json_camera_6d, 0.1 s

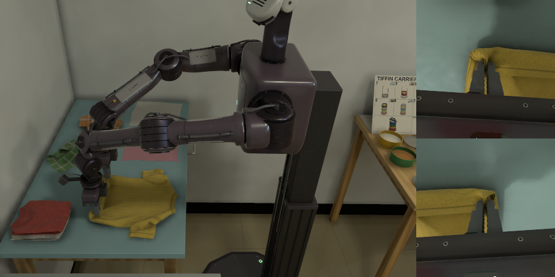R -387 137 1461, -4 82 57, -3 -57 82, 4. L -383 248 1303, -4 82 57, -3 -57 82, 3. Base. Camera 1868, 4 -82 -57
{"right": {"position": [-0.387, 0.137, 1.461], "rotation": [-0.999, -0.018, -0.045, -0.027, -0.570, 0.822], "gripper": 0.004}, "left": {"position": [-0.383, 0.248, 1.303], "rotation": [-0.999, -0.015, -0.044, -0.028, -0.568, 0.822], "gripper": 0.003}, "base": [0.000, 0.000, 0.000]}

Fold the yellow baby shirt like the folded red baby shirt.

{"right": {"position": [-0.407, 0.145, 1.465], "rotation": [-0.999, -0.022, -0.047, -0.027, -0.570, 0.821], "gripper": 0.006}, "left": {"position": [-0.402, 0.255, 1.309], "rotation": [-0.999, -0.019, -0.047, -0.028, -0.567, 0.823], "gripper": 0.000}, "base": [0.000, 0.000, 0.000]}
